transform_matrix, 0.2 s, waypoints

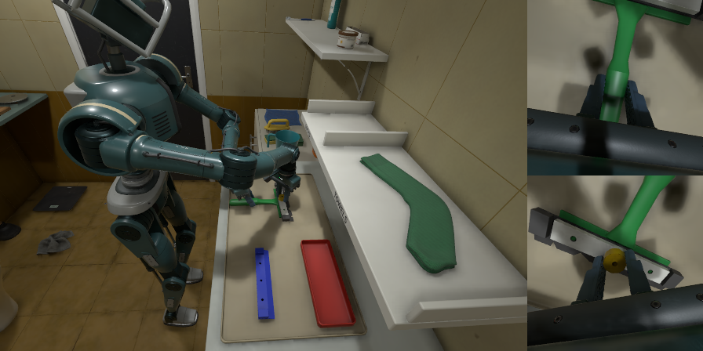R 525 -47 38, 0 0 -100, -67 75 0, 27. L 403 -53 23, 41 2 -91, 4 -100 -1, 26. Base. Camera 368 -728 704, 9 77 -63, 100 -7 5
right matrix: -0.746 -0.666 0.005 0.525 -0.666 0.746 0.002 -0.047 -0.005 -0.001 -1.000 0.038; gripper: 0.027
left matrix: 0.911 0.037 0.410 0.403 0.030 -0.999 0.023 -0.053 0.411 -0.008 -0.912 0.023; gripper: 0.026
base: 0.000 0.000 0.000

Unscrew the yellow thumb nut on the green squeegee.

right matrix: -0.746 -0.666 0.003 0.525 -0.666 0.746 -0.005 -0.046 0.001 -0.006 -1.000 0.038; gripper: 0.000
left matrix: 0.911 0.031 0.410 0.404 0.024 -0.999 0.021 -0.054 0.411 -0.010 -0.912 0.023; gripper: 0.000
